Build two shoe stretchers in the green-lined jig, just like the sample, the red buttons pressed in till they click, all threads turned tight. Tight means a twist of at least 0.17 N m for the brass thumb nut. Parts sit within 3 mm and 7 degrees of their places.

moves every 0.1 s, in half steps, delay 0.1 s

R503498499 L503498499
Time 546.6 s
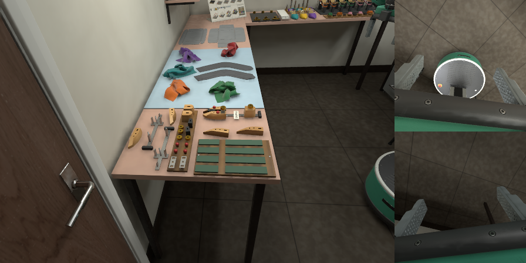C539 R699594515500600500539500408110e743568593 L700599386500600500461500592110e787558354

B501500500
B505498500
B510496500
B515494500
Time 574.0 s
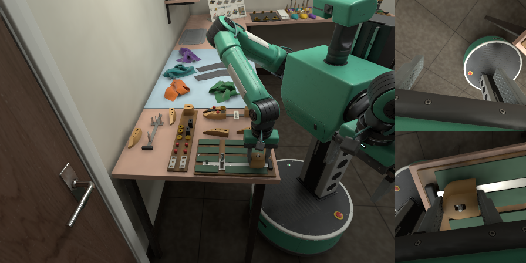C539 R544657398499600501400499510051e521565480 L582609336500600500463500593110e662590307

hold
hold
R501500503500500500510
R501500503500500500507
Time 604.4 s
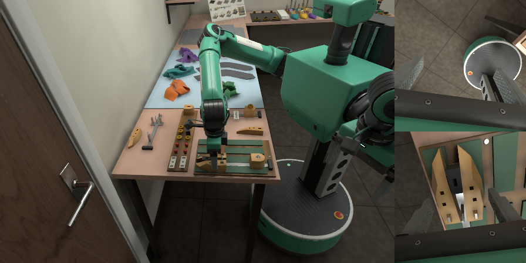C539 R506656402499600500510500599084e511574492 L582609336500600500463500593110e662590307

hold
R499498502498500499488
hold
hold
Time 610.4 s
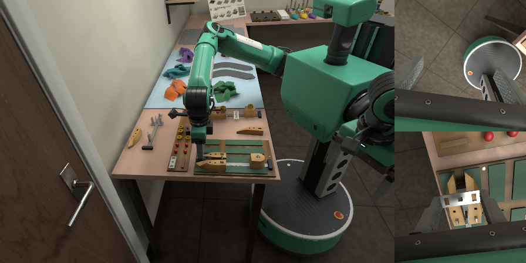C539 R496644403498600500509500600058e512571494 L582609336500600500463500593110e662590307

R570510497
R549512498
R527514500
R512510502
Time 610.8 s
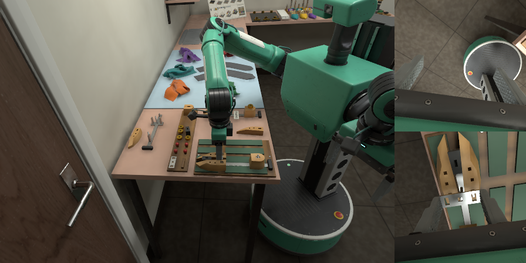C539 R511646401499600500509500600058e514568492 L582609336500600500463500593110e662590307

hold
hold
hold
R501504503
R501510503
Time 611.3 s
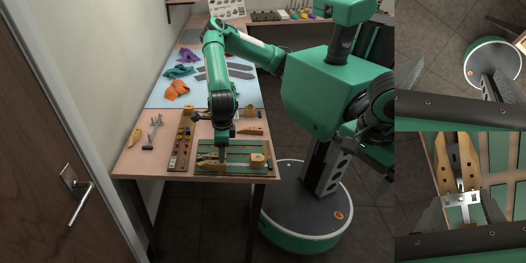C539 R512648401499600500509500600058e514568492 L582609336500600500463500593110e662590307

R501512503
R501510503
R501512503
R501514503
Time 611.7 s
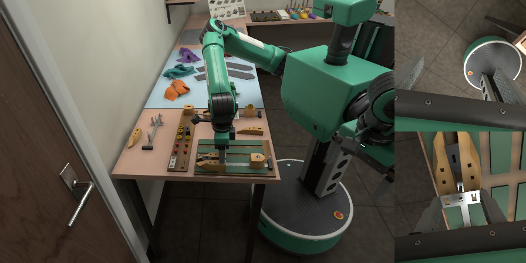C539 R512651401499600500509500600058e513569492 L582609336500600500463500593110e662590307

R501514503500502500500
R501512503
hold
hold
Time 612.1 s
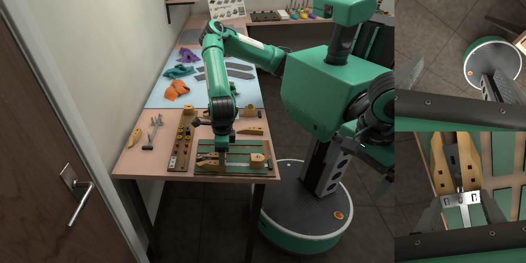C539 R512654401499600500510500599058e513571491 L582609336500600500463500593110e662590307

hold
R501498503500500500510
R501498503500500500507
hold
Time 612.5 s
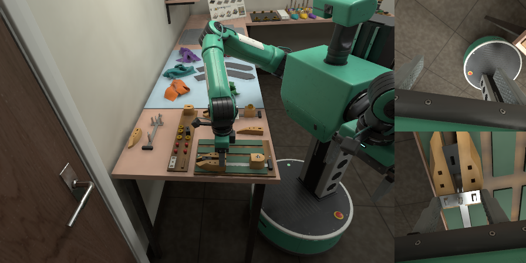C539 R512654401499600500510500599069e513571491 L582609336500600500463500593110e662590307

hold
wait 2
R501488503
R499474504500496500500
R490458512499484502500
